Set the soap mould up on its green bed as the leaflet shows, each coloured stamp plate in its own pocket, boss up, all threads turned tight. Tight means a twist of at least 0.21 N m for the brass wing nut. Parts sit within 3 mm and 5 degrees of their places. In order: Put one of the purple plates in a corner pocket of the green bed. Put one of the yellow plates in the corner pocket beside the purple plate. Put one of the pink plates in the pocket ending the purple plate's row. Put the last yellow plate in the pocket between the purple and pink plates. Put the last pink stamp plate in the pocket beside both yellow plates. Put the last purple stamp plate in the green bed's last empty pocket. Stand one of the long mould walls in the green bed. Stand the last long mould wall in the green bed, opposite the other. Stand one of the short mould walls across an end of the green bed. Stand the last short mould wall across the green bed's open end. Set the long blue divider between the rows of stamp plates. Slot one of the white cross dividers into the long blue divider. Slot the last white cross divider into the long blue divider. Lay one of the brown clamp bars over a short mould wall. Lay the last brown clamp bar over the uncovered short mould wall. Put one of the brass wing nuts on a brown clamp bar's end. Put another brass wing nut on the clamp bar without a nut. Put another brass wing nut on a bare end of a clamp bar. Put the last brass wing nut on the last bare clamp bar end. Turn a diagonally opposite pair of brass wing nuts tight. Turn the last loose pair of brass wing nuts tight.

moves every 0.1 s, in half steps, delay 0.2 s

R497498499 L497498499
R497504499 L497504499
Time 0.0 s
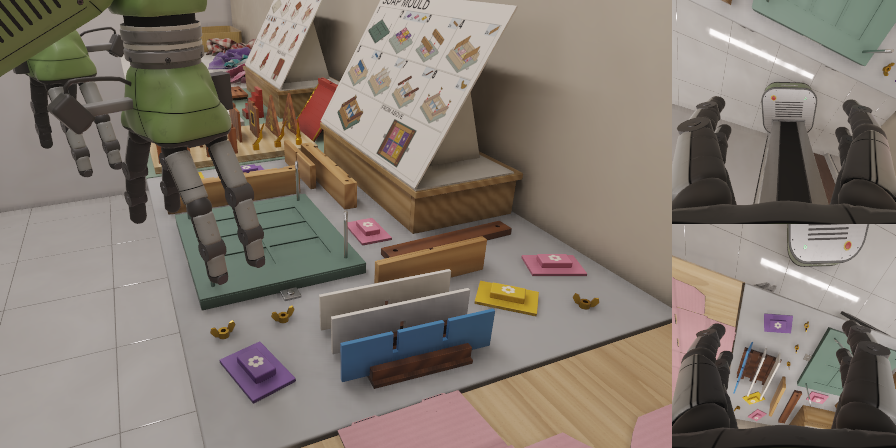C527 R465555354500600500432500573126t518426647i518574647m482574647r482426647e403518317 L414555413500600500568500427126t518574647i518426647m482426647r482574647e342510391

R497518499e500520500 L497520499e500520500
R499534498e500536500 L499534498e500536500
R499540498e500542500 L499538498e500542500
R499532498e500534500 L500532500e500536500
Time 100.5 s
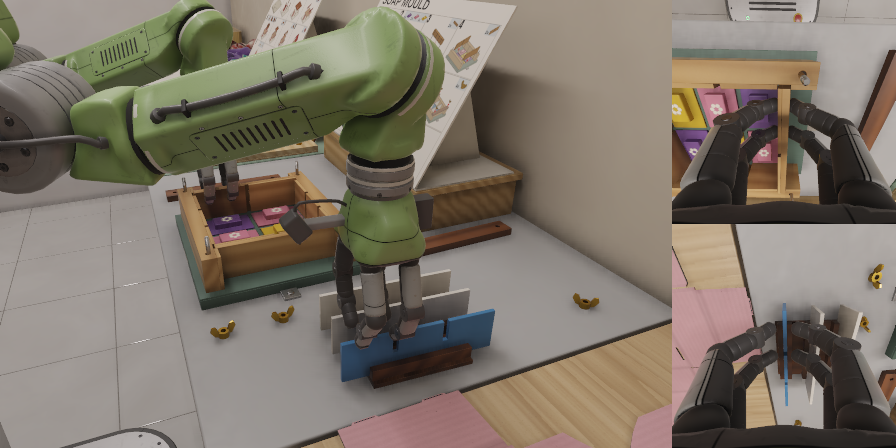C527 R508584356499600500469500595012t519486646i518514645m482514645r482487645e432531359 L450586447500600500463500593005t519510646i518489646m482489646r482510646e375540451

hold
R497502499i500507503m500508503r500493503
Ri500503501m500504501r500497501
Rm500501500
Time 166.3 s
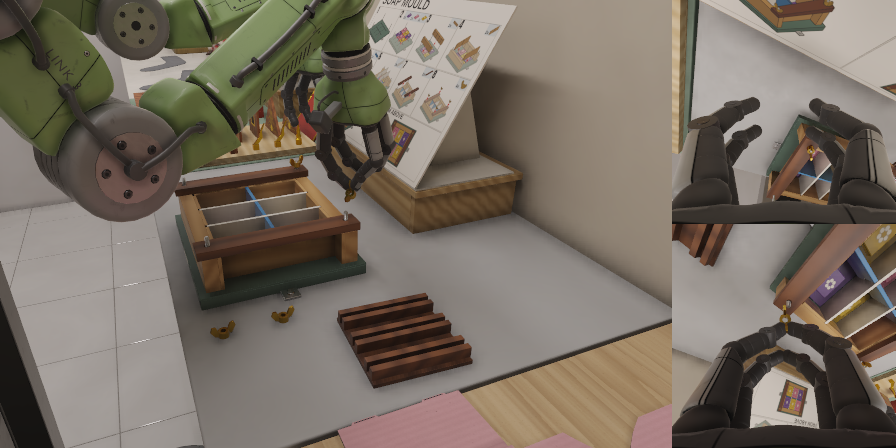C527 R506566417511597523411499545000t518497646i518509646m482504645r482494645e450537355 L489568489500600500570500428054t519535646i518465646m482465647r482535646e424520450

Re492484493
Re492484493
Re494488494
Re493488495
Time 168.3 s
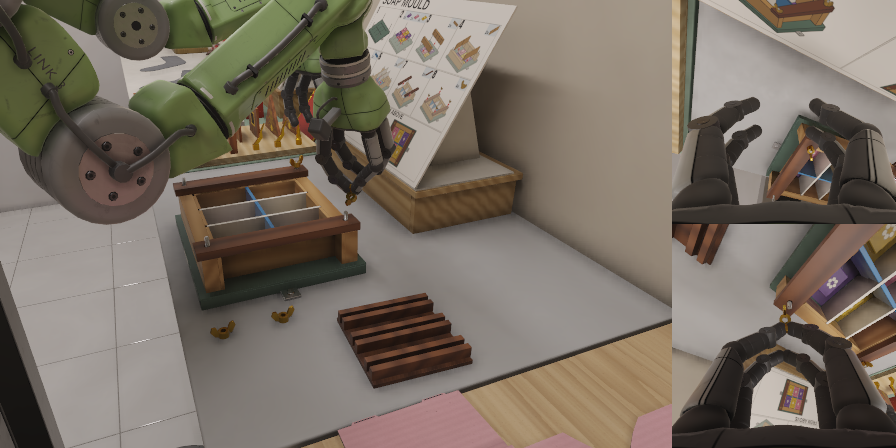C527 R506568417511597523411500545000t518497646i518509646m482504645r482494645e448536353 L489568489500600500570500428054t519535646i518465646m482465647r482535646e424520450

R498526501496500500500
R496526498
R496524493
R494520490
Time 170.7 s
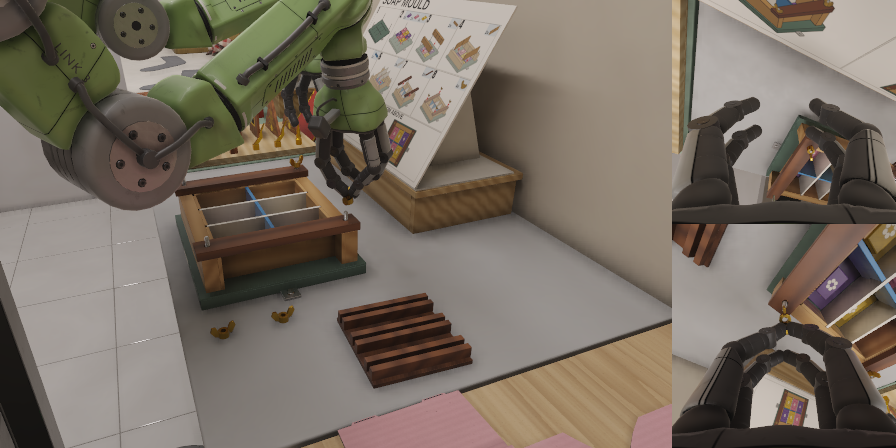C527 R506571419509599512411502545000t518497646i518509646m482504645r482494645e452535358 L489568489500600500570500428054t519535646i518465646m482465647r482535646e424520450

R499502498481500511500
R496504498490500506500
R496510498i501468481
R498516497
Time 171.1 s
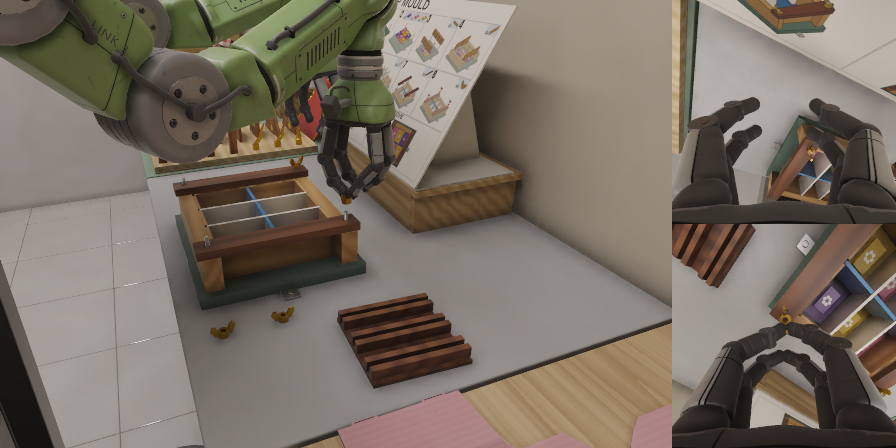C527 R506572419497600491411501546000t518497646i518509646m482504645r482494645e459528367 L489568489500600500570500428054t519535646i518465646m482465647r482535646e424520450

R499520498
R500518500
R499512498t500521488i501468481
R498506497i501468481
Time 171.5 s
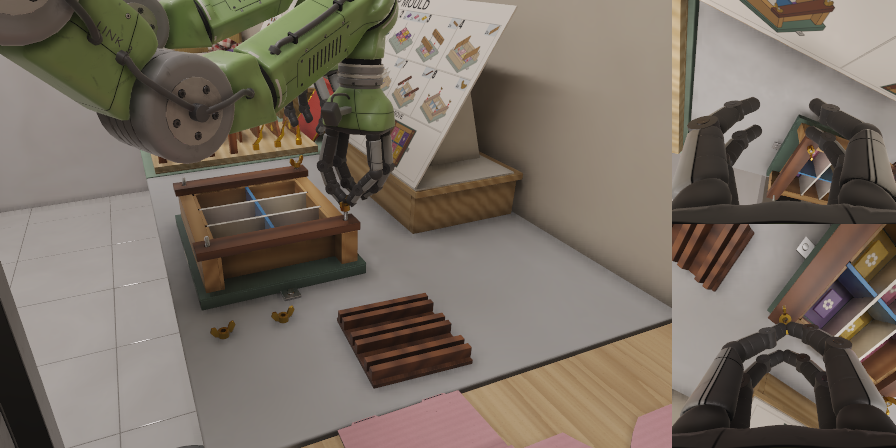C527 R505574419496599490411501545000t518497646i518509646m482504645r482494645e459529368 L489568489500600500570500428054t519535646i518465646m482465647r482535646e424520450

R498502497i501468481e498486501
Ri502468480e501484502
Ri502468480
Ri502468480
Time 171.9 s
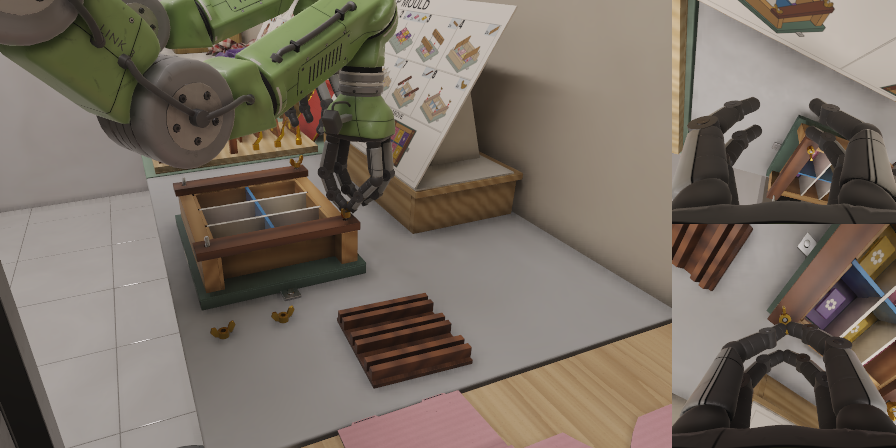C527 R506577419496599490411501545000t517497646i518509646m482504645r482494645e459530367 L489568489500600500570500428054t519535646i518465646m482465647r482535646e424520450

Ri502468480
Ri502468480
Ri502468480
Ri502468480
R499500498t501516491i501475487m500478487r500522488
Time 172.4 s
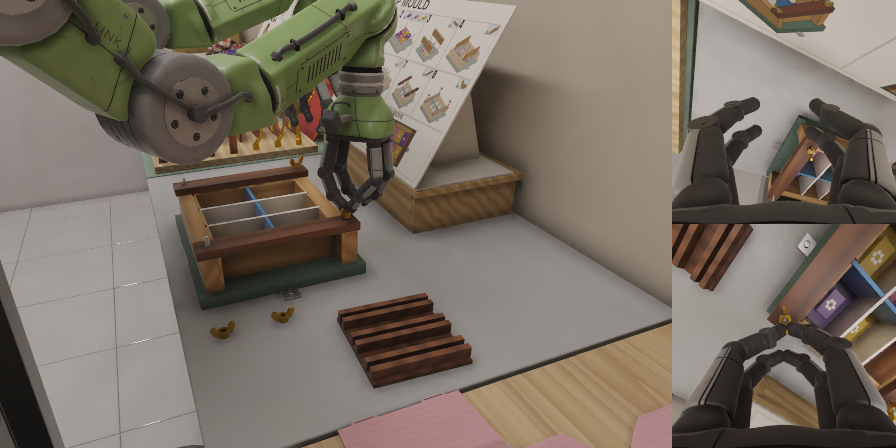C527 R506577419496599490411501546000t517497646i518509646m482504645r482494645e459529367 L489568489500600500570500428054t519535646i518465646m482465647r482535646e424520450

Rt500506497i501491496m500492496r500508496
R499500498t500499500i500501500m500501500r500499500
R497500499t500499500m500501500r500499500
Rt500499500i500502500m500501500r500499500
R499498498t500498500i500502500m500502500r500498500
R499494498t500493500i500506500m500506500r500495500
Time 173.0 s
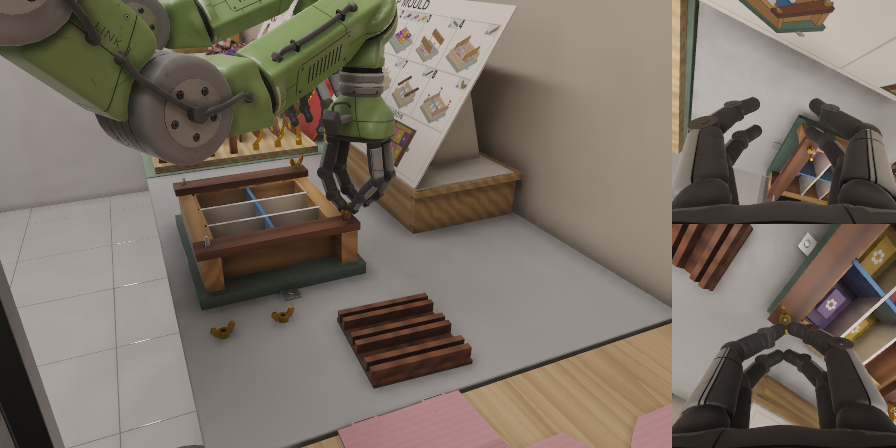C527 R506577419496599490411501546000t517495646i518511647m482506646r482492646e459529367 L489568489500600500570500428054t519535646i518465646m482465647r482535646e424520450

R498488497t501485499i500510500m500512500r500489500
R495482496t501487500i500510500m500513501r500489501
R492480486500506500500i500505500
R485482474502514499500i500501500m500505500
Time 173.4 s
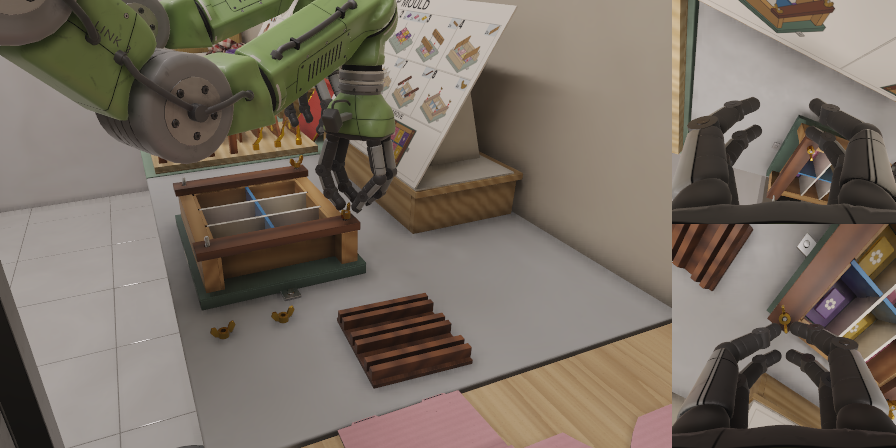C527 R506576419496599490411501546013t517487646i518516647m482511646r482487646e459529367 L489568489500600500570500428054t519535646i518465646m482465647r482535646e424520450

R473488449503524498500
R461496428505532497500
R450502409506542494500
R444506398506548494500
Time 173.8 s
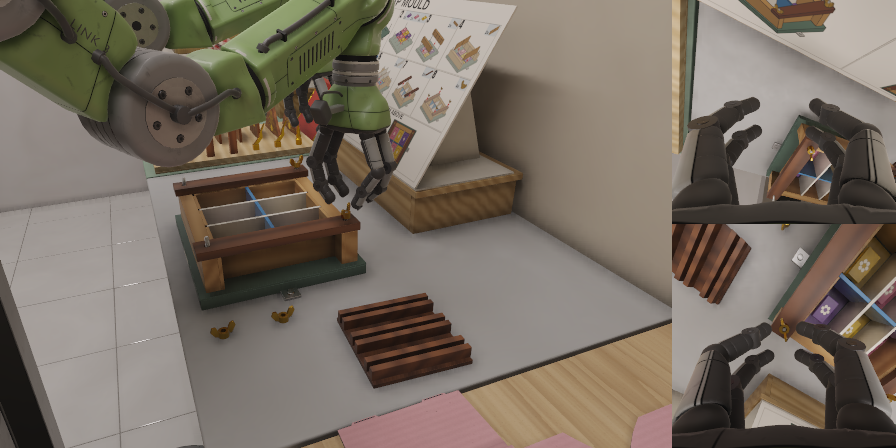C527 R504573415496600491414501552026t518479646i518521647m482520647r482480647e455529362 L489568489500600500570500428054t519535646i518465646m482465647r482535646e424520450

R447520403506546494500
R456538422504538495500
R469554446501526497500
R481560467500516500500
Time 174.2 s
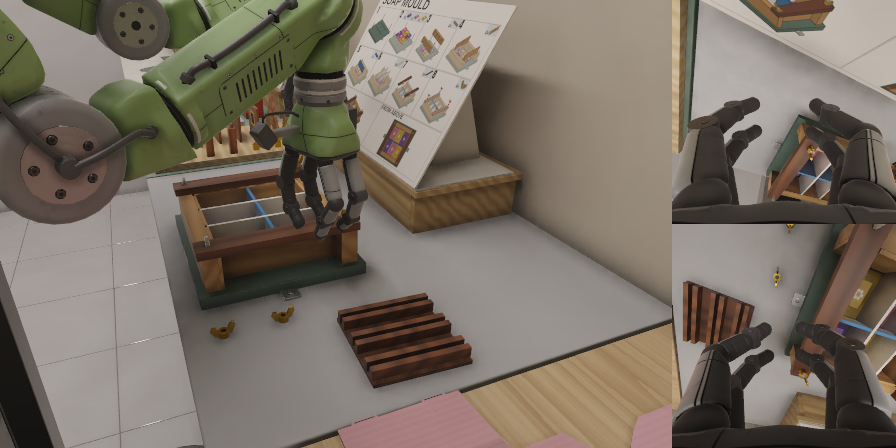C527 R494573396498600498434500575026t518479646i518521647m482521646r482479647e439534345 L489568489500600500570500428054t519535646i518465646m482465647r482535646e424520450

R491548484500508500500
R497530495
R497514499
hold
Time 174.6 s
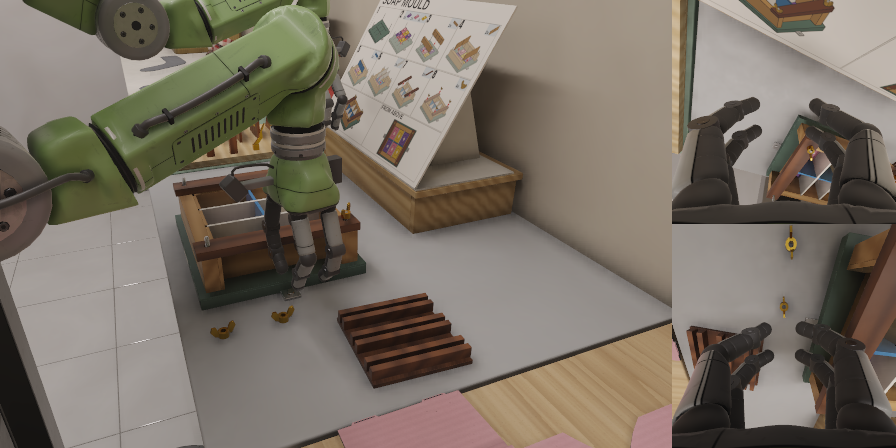C527 R488585385500600500449500586026t518479646i518521647m482521646r482479647e430537338 L489568489500600500570500428054t519535646i518465646m482465647r482535646e424520450

hold
R499498498
hold
hold
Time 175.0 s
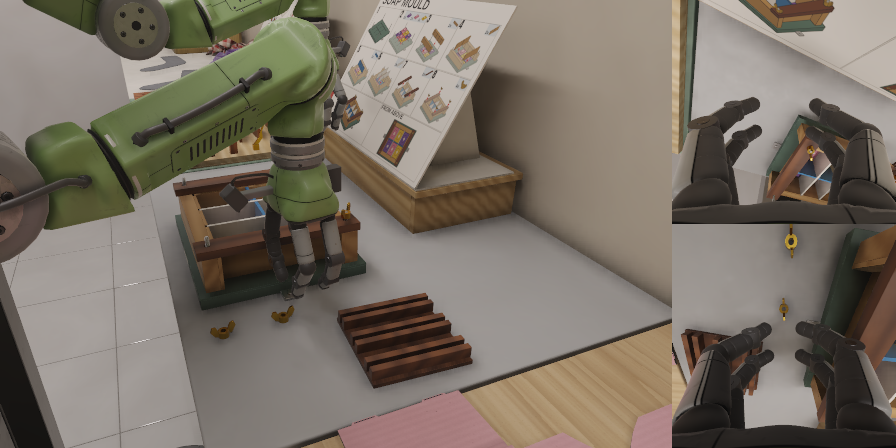C527 R488587385500600500449500586026t518479646i518521647m482521646r482479647e429537337 L489568489500600500570500428054t519535646i518465646m482465647r482535646e424520450

R500512500t500502500i500497500m500498500r500503500
R497528499502498499500t500505500i500495500m500496500r500505500
R497538499m500496500
R499540498t500503499i500495498m500495499r500505498
R499532498t500509497i500486495m500487496r500514495
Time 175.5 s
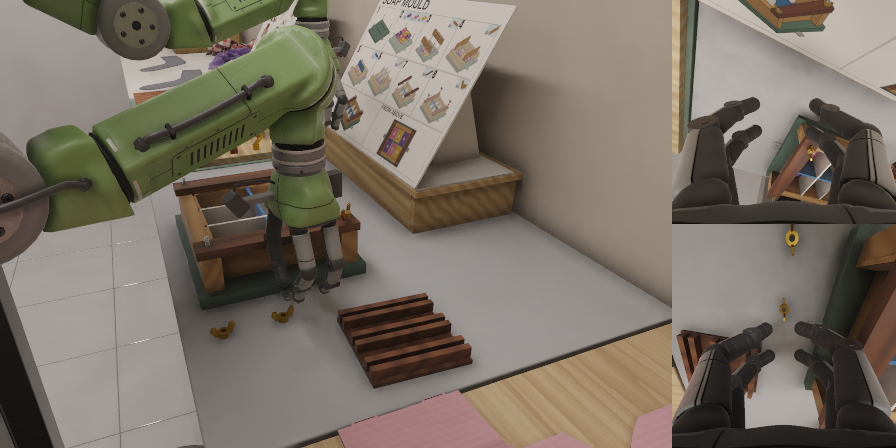C527 R488590385500600500448500585021t518481646i518519647m482519646r482481647e429538337 L489568489500600500570500428054t519535646i518465646m482465647r482535646e424520450

R497520499t500500501i500500501m500499500r500500501
R497510499i500503502r500496502
hold
Rt500499500m500503501
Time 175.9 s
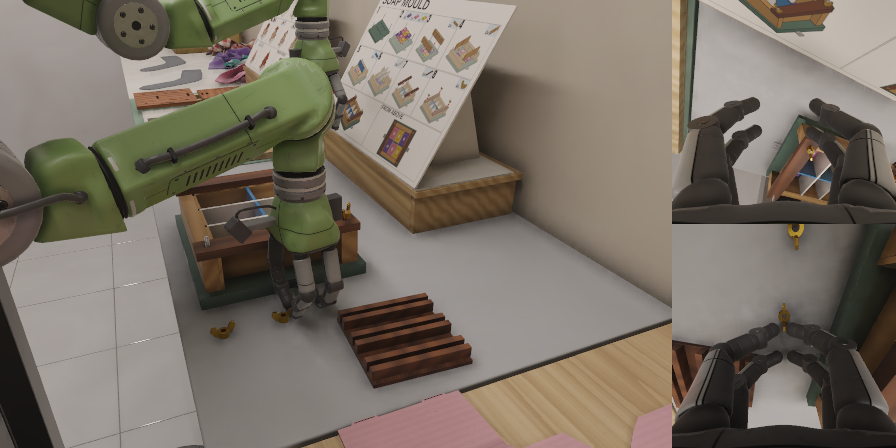C527 R488596385500600500448500585006t518488645i518510644m482511644r482490644e428538337 L489568489500600500570500428054t519535646i518465646m482465647r482535646e424520450

R500498500r500499500
hold
hold
hold
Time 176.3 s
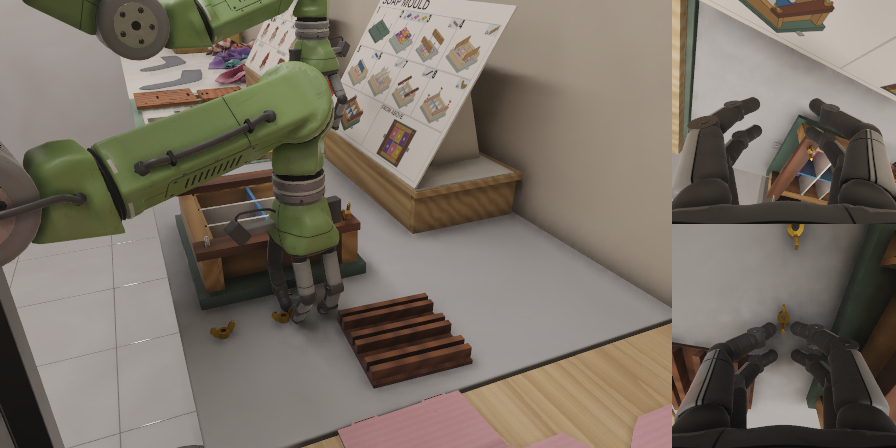C527 R488597385500600501448500585015t518484647i518515647m482516646r482484647e428538336 L489568489500600500570500428054t519535646i518465646m482465647r482535646e424520450

Rt500505500i500495500m500496500r500505500
hold
Rt500505500i500495500m500495500r500505500
Rt500505500i500494500m500495500r500505500
Rt500505500i500495500m500495500r500505500
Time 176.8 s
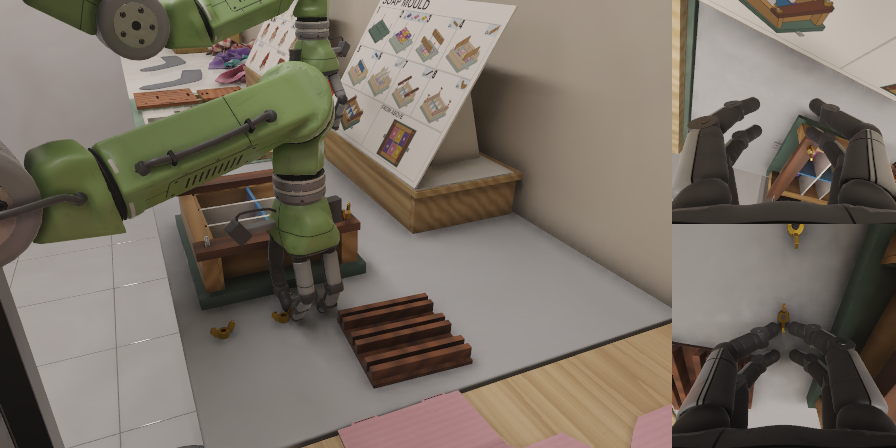C527 R488597385500600501448500585008t518488647i518512647m482513646r482487647e428538337 L489568489500600500570500428054t519535646i518465646m482465647r482535646e424520450

Rt500505500i500494500m500495500r500505500
R499494498t500500499i500499499m500495500r500505500
R497484499t500505498i500492497m500495498r500506498
R492464502t500513493i500480489m500484491r500517490
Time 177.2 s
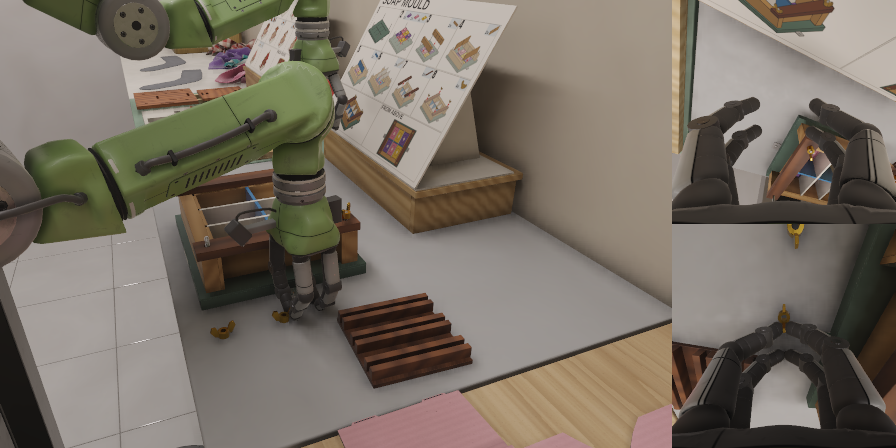C527 R488597385500600500448500585000t518492647i518508648m482508647r482493647e428538337 L489568489500600500570500428054t519535646i518465646m482465647r482535646e424520450

R482442508t500521488i500471482m500474483r500527482
R461422517t500523487i500468479m500471481r500529480
R439408530i500469480
R421410538t500521488r500528482
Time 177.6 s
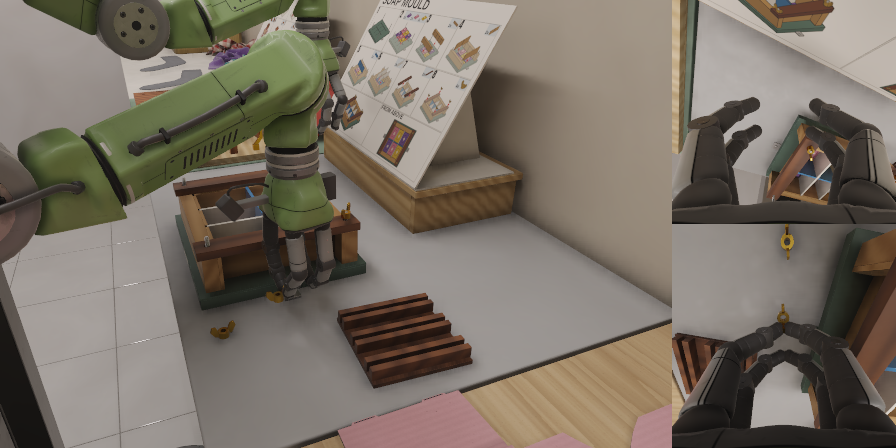C527 R486588386501600501448500585000t518494646i518507646m482505645r482496645e428537336 L489568489500600500570500428054t519535646i518465646m482465647r482535646e424520450

R414424542
R425446538
R448470525
R470488512
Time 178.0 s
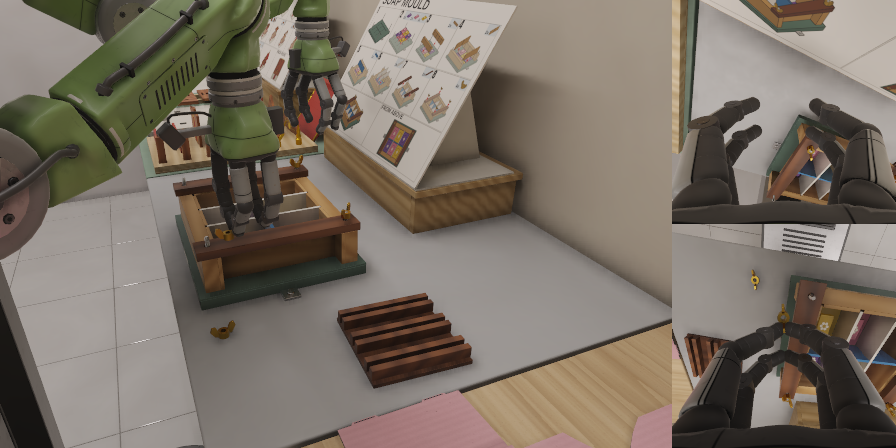C527 R470570394501600501448500585000t518494646i518507646m482505645r482496645e432534331 L489568489500600500570500428054t519535646i518465646m482465647r482535646e424520450

R487496505
hold
Re496476498
Re496476498
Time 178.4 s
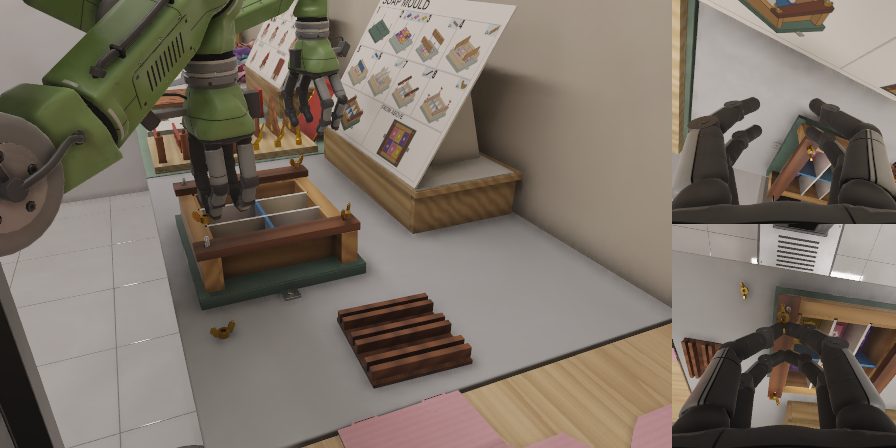C527 R464568397500600500448500585000t518494646i518507646m482505645r482496645e435532331 L489568489500600500570500428054t519535646i518465646m482465647r482535646e424520450

Re498476497
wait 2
R498506504499500503500
R495514507498502504500
R495522507498502504500
R496528505
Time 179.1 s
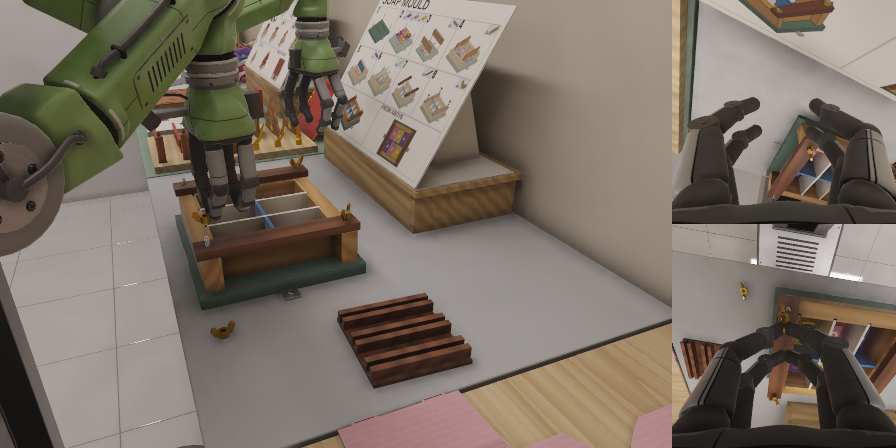C527 R464568397500600500448500585000t518494646i518507646m482505645r482496645e435533331 L489568489500600500570500428054t519535646i518465646m482465647r482535646e424520450

R498526501
R497522499500500500500
R499516498
R499510498
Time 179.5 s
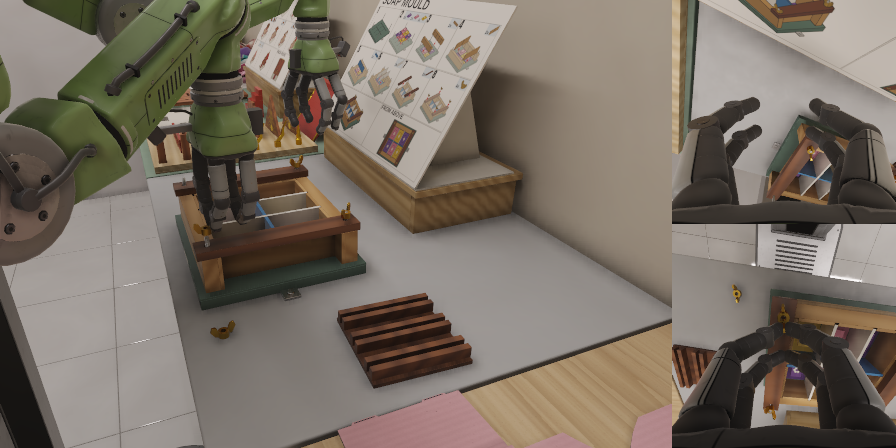C527 R464574398498600499449500586000t518494646i518507646m482505645r482496645e435535332 L489568489500600500570500428054t519535646i518465646m482465647r482535646e424520450

hold
hold
hold
hold
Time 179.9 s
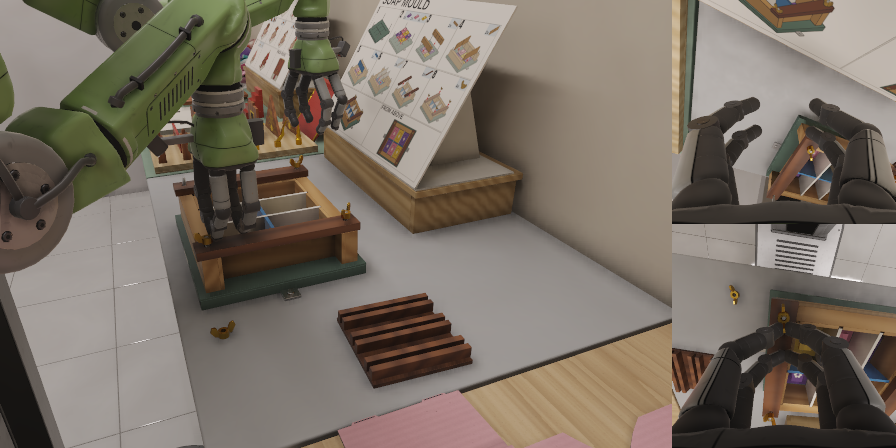C527 R464576398497600499449500586000t518494646i518507646m482505645r482496645e435536332 L489568489500600500570500428054t519535646i518465646m482465647r482535646e424520450

hold
Rt500511495i500483492m500485493r500515492
R497500499t500499500i500499500m500499500r500501500
Ri500501500m500501500r500499500
Rt500499500i500501500m500501500r500499500
R499498498t500499499i500502499m500501499r500499499
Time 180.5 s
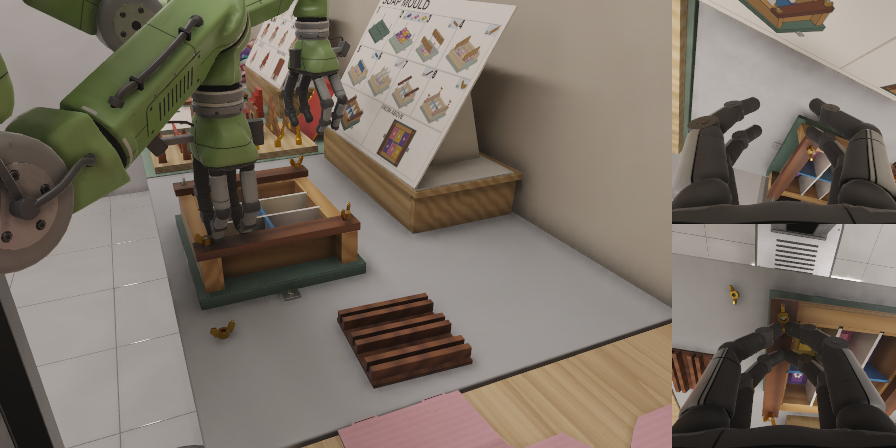C527 R464577398498600499449500586000t518492647i518508647m482507646r482494646e435536332 L489568489500600500570500428054t519535646i518465646m482465647r482535646e424520450

R499496498t500498499i500502499m500502499r500498499
R499490498t500491499i500509499m500509500r500491500
R499482498t500489501i500512500m500512501r500487501
R497470499t500491501i500510500
R497460499m500506501
